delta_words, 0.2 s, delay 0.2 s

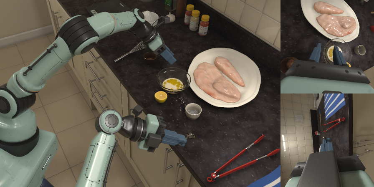R 119 681 491, 92 38 2, -35 87 -34, 1. L 124 704 918, 66 75 -5, 11 -16 -98, 41. Camera 1722, 0 70 71, 100 0 0

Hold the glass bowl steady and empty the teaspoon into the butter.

R right 7 up 1 away 27 tipnear 3 ccw 1 close 1 L right 4 down 15 near 2 close 8
